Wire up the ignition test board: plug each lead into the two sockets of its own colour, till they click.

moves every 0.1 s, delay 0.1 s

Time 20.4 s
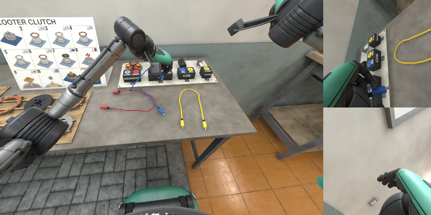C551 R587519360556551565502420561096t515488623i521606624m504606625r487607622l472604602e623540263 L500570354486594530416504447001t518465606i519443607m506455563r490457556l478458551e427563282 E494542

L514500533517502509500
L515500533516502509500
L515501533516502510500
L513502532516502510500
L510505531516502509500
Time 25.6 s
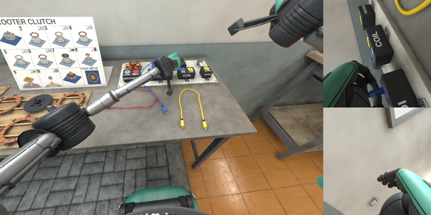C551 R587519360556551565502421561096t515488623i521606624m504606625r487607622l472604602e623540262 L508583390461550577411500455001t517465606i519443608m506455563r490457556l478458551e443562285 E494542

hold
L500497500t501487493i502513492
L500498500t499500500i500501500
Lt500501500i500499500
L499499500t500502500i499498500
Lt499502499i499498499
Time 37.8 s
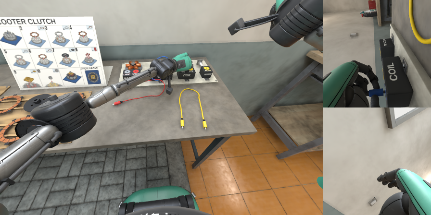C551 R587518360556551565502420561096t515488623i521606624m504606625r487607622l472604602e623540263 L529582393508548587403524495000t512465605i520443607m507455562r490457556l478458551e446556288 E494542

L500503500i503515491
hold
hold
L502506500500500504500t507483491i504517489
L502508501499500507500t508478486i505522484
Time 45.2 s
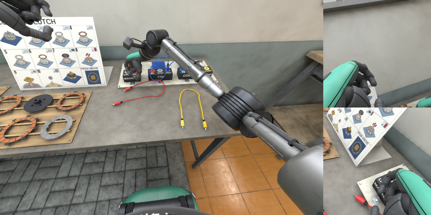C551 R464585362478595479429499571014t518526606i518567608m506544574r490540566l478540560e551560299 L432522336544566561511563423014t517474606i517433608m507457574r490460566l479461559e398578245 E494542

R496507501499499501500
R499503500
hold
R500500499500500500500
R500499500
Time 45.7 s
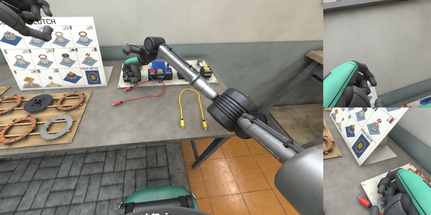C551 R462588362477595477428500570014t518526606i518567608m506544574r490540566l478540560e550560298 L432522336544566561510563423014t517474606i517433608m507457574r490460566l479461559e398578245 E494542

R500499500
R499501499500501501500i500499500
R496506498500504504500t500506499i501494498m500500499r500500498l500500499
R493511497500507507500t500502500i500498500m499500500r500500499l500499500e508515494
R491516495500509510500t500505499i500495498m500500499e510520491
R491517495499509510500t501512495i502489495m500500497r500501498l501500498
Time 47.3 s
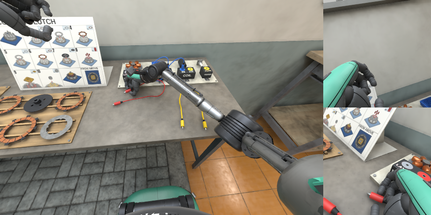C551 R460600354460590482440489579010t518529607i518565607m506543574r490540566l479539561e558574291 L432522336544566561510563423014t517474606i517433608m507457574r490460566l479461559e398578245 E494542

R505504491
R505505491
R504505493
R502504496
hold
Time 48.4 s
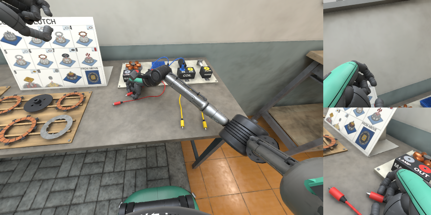C551 R463601350460589480440490579008t518531605i518565607m506543574r490540566l479539560e562577288 L432522336544566561510563423014t517474606i517433608m507457574r490460566l479461559e398578245 E494542

R498502502
R498502502i501495500
Rt500503500i501495500
Rt500503500i501495500
Ri500498500
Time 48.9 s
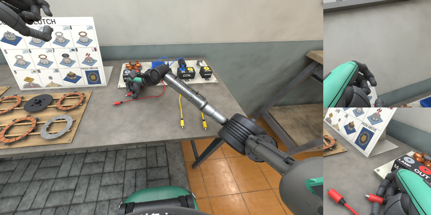C551 R462601351460590481440490579003t518533606i519559608m506543574r490540566l479539559e561576289 L432522336544566561510564423014t517474606i517433608m507457574r490460566l479461559e398578245 E494542

Rt500503498i501496497m500500499r500501499l500500499
Rt501508495i502491494m500500497r500500497l500500498
Rt501513492i502486491l501500497
Ri502487493m500500497r500500497
R500501500t501514493i501485492m500500497r500500497l501501497
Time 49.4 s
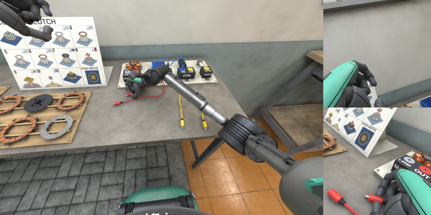C551 R462601351460590481440490579001t518534605i520558607m506544572r490540563l479539558e561576289 L432522336544566561510563423014t517474606i517433608m507457574r490460566l479461559e398578245 E494542

Rm500500497r500500497
Rm500500497r500500497l500500498
Rm500500497r500500497l500500498
hold
Rm500500497r500501498l500501498
R500500499
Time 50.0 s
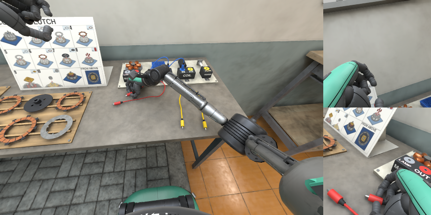C551 R462601351460590481440490579001t518535605i519557608m506544566r491540558l479540553e561576289 L432522336544566561510563423014t517474606i517433608m507457574r490460566l479461559e398578245 E494542

R500498499
R500494498m500501498r499501499l500501499
R500488497t501509495i502490494
R501483497501500499500t500506497i501494496m500501498l500501499
R501480497502499498500r500501499l500501499
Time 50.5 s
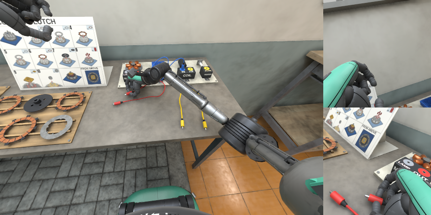C551 R462597350460590481440490579001t518534606i519557608m506545563r490541557l478541551e562576289 L432522336544566561510563423014t517474606i517433608m507457574r490460566l479461559e398578245 E494542

R501475499504499495500r500502499
R501470501508498492500
R501466503511497490500t501506497i502493496
R502464504512496488500i501493497
R502464504513496487500
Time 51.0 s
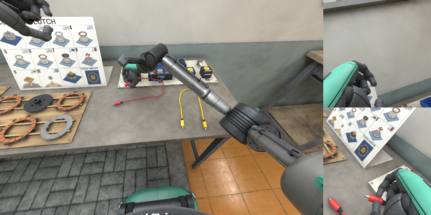C551 R463583351473596493436487575001t518534606i519557608m506545562r490543556l478542551e561569294 L432522336544566561511563423014t517474606i517433608m507457574r490460566l479461559e398578245 E494542

R502466505513496487500
R502473507513497488500e496475512
R502481509513497487500
R502490512513496487500
R501496514513496487500
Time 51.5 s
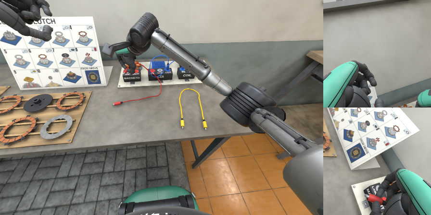C551 R465569356496599516427486567001t518534606i518557608m506545562r490543556l478542551e558556300 L432522336544566561511563423014t517474606i517433608m507457574r490460566l479461559e398578245 E494542

R501500515514497488500i501493496
R501501514514497488500
R501501514513496487500
R502501515513496487500
R502501515514497487500
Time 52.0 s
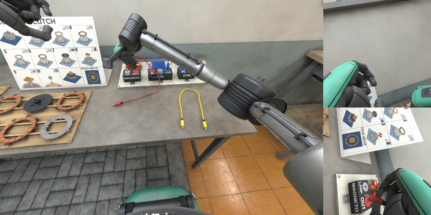C551 R467568365516590540420488559001t518534606i518557608m506545562r490543556l478542551e555550302 L432522336544566561510563423014t517474606i517433608m507457574r490460566l479461559e398578245 E494542

R502501515514497488500
R501502515513496488500
R501502515513496487500
R501505516513497488500
R501509518512497489500
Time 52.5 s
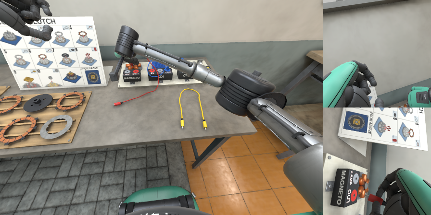C551 R468569374532571563414494551001t518534606i518557608m506545562r490543556l478542551e552547303 L432522336544566561510563423014t517474606i517433608m507457574r490460566l479461559e398578245 E494542

R499513519511497489500
R498515519510497490500
R498513516508497492500t500507497i501492496
R499509511506498495500t500509496i502491495
R500505506t500507496i501492495
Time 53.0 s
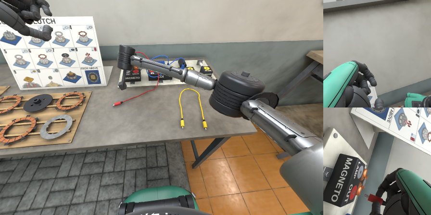C551 R467575385540551576411500546001t518534606i518557608m506545562r490543556l478542551e547548302 L432522336544566561511563423014t517474606i517433608m507457574r490460566l479461559e398578245 E494542

Rt500506497i501494496
R500500500501500500500
hold
hold
R500500499
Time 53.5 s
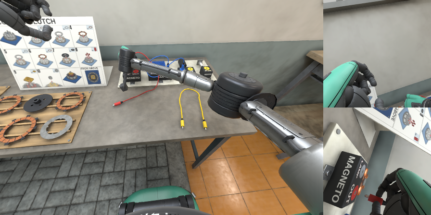C551 R467576386540550577411500546001t518534606i518557608m506545562r490543556l478542551e546549302 L432522336544566561510563423014t517474606i517433608m507457574r490460566l479461559e398578245 E494542

R500503498
R501506497500500501500
R501508496
R501508497500500501500
R501504498500500501500
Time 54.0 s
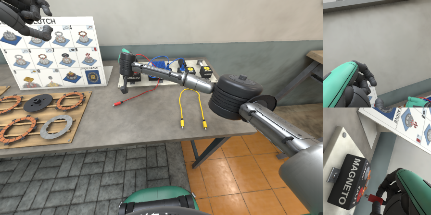C551 R467579384539550577411499546001t518534606i518557608m506545562r490543556l478542551e547550301 L432522336544566561510563423014t517474606i517433608m507457574r490460566l479461559e398578245 E494542

hold
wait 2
R500501500
R501502501501500501500
R501504501
R501505500501500501500e502500500
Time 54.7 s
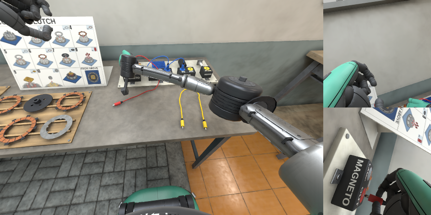C551 R468580384538550577411498546001t518534606i518557608m506545562r490543556l478542551e548551301 L432522336544566561511563423014t517474606i517433608m507457574r490460566l479461559e398578245 E494542

R500505498501500502500
R500507496501500503500i501493496
R500509497502500503500t502508496i502491495
R500510498502500503500t502509495i502489494
Rt503511495i503488494
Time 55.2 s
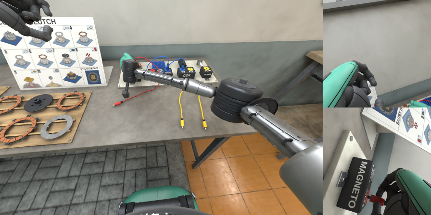C551 R468583384536549579411492545001t517535605i518558608m506545562r490543556l478542551e550554301 L432522336544566561510564423014t517474606i517433608m507457574r490460566l479461559e398578246 E494542

R500506499500500501500t503512494i503487493
Rt503514493i502485491
Ri498484489
hold
Ri503485490
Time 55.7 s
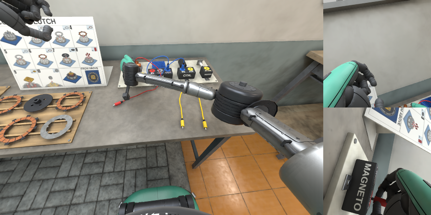C551 R468584383535550579411490545001t517535606i518558609m506545562r490543556l478542551e550554301 L432522336544566561511563423014t517474606i517433608m507457574r490460566l479461559e398578245 E494542

hold
hold
R500504500498500497500
R499506501497500495500t504520488i504479485m500500501
R499510500497500496500t504522486i504478483
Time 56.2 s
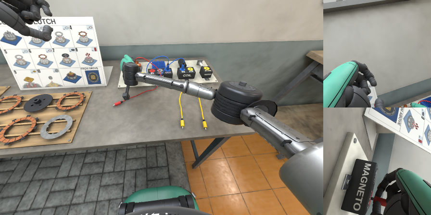C551 R467584383536550579411492545001t517535606i519558609m506545562r490543556l478542551e549554301 L432522336544566561510563423014t517474606i517433608m507457574r490460566l479461559e398578245 E494542

R500512500t505524485i505476482
R500511500
Rm500500499
hold
hold
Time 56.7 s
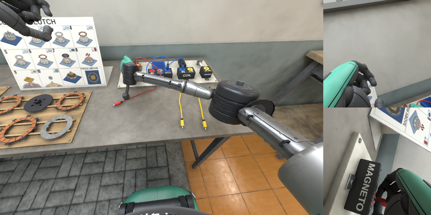C551 R467586384537550578411496545001t515536606i518557609m506545563r490543556l478542551e548554301 L432522336544566561510564424014t517474606i517433608m507457574r490460566l479461559e398578246 E494542

hold
hold
hold
hold
R500504500
R500502500t505517490i504482488
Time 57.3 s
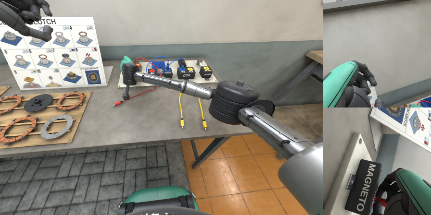C551 R467586383537550578411496545001t516535606i518557609m506545562r490543556l478542551e548554301 L432522336544566561510564424014t517474606i517433608m507457574r490460566l479461559e398578246 E494542

Rt501506497i501493497
Rt500499500i500501500
Rt500499500
R501502501t500498500i500502500
Rt500497500i500502500
Rt500494502i499507500m500500502r500499501l500499501
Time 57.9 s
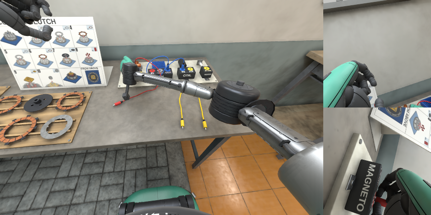C551 R467586383537550578411496545003t516533606i518559609m506545562r490543556l478542551e548554301 L432521336544566561510564423014t517474606i517433608m507457574r490460566l479461559e398578246 E494542

Rt500490500i498512499m500499506r500499502
R500501500t501494500i498512499m500498507r500498506l501498505
Rt502496500i499507499m500499508r500499504l501499504
Ri500500499m500500506l501499506
Rt503499500i501497500r500498503
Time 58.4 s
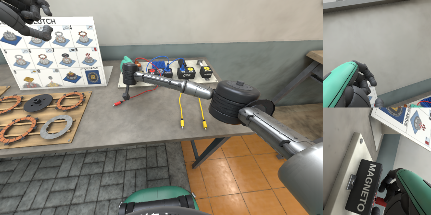C551 R467586383538550578411496545017t515525606i517571607m506543571r490541561l478540556e548554301 L432522336544566561510563423014t517474606i517433608m507457574r490460566l479461559e398578245 E494542

Ri500497500m500500503r500498503l500499504
Rm500500503r500499503l500500502
Rt503500500r500500502l500500501
R501498501
R501496502499500499500t503500501m499501502r500501501
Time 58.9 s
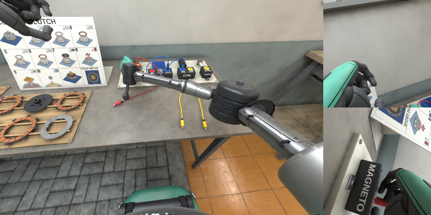C551 R467586383538550578411496545016t517525606i517568607m506543574r490539565l478539559e548554301 L432522336544566561510564423014t517474606i517433608m507457574r490460566l479461559e398578245 E494542

R500493503498500499500r500501501
R500491503497500499500t500501500r500501501
R501491503t498501500
R500493502498500499500
R500496501m501500500
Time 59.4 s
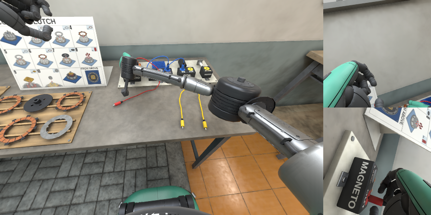C551 R467582384539553576411500546016t518525607i517568607m506544575r490540566l478539559e547551301 L432522336544566561510563423014t517474606i517433608m507457574r490460566l479461559e398578245 E494542

hold
Rm500500499
Rm500500499
Rt500503500i500498501
R500501499t500505500i500495501
R500502498
Ri501494500
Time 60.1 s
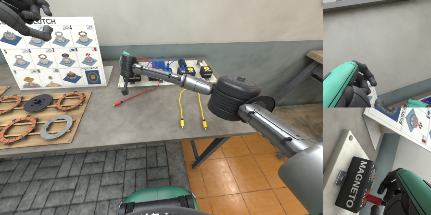C551 R467582384539553575411500545011t517529607i517565608m506544574r490540566l478539559e547551301 L432522336544566561510563423014t517474606i517433608m507457574r490460566l479461559e398578245 E494542

Rt500502500i501494500
Ri501494500
Rt500502500i500494500
Rt500498499i500494499
Ri501494499
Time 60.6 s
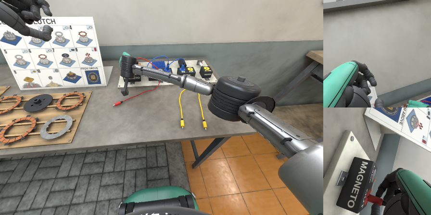C551 R467582384539553575411500545004t517531607i518557609m506544574r490540566l478539559e547551301 L432522336544566561510563423014t517474606i517433608m507457574r490460566l479461559e398578245 E494542

Rt501506497i501494496m500500499r500500499l501500499
Rt502515494i503489492m500500497r500500497l501500497
Rt502521491i503485489
Rt502518491m500500497r500500497
Rt502518491i504483489m500500497r500500497l500500498
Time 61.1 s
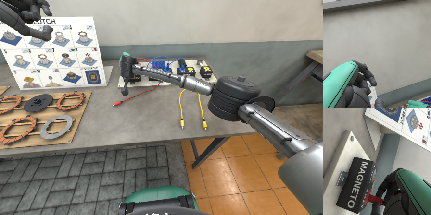C551 R467582384539553576411500545001t518534606i519556608m507544571r490540563l479539557e547551301 L432522336544566561510563423014t517474606i517433608m507457574r490460566l479461559e398578245 E494542

R500500499m500500497l500500498
R500501499500500501500m500500497r500500497l501501498
R500503499501500502500i504482487m500500497r500500497l501501498
R500505499502500503500
R501508499502500503500t503517490m500500497r500501498l500500498
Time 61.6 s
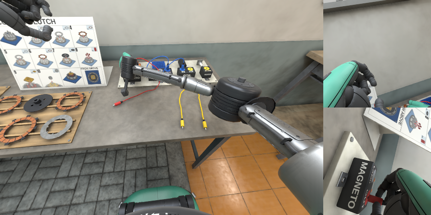C551 R467583384537553576411497545001t516534606i519556609m507544567r490540559l479540553e548552301 L432522336544566561510564423014t517474606i517433608m507457574r490460566l479461559e398578246 E494542

R501509499501500503500
R501509500m500500497r499501498l500501498
hold
hold
R501509500500500501500t505521487i505478483m500501499r500502499l500501499
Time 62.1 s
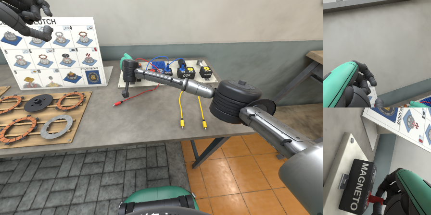C551 R467583384536553577411494545001t516534606i519556609m507544563r490541557l479541551e549554301 L432522336544566561510564424014t517474606i517433608m507457574r490460566l479461559e398578246 E494542

R501512500501500502500t506522486i506477482
R502515500
R501518500t506523485
hold
hold
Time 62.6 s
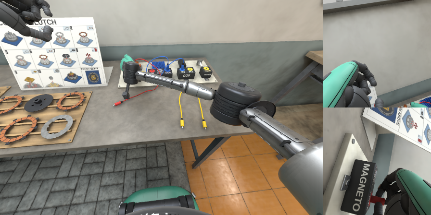C550 R467585384534552578411491545000t513535605i518557609m507545563r490543556l478542551e549555301 L432521336544566561510564424014t517474606i517433608m507457574r490460566l479461559e398578246 E494542

R501515501
hold
R501514501
R501510501498500498500
R500505501497500496500e497493502
R499500502496500494500
R499496502497500494500
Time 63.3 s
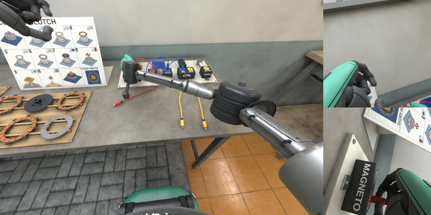C551 R467584383536553577411495545000t514535606i518557609m507545563r490543556l478542551e548552301 L432522336544566561510564423014t517474606i517433608m507457574r490460566l479461559e398578246 E494542

R499496502498500496500
hold
R500497500
hold
Rt503518489i504482487
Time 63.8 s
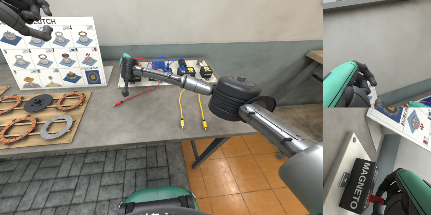C551 R467584383538553576411500545001t516535606i518556609m507545563r490543556l478542551e547551301 L432522336544566561510563423014t517474606i517433608m507457574r490460566l479461559e398578245 E494542

R499498500t501506497i502493497
R499499500t500499500i500501500
Rt500499500
Rt500498499i499502499
Rt499498499i499502499
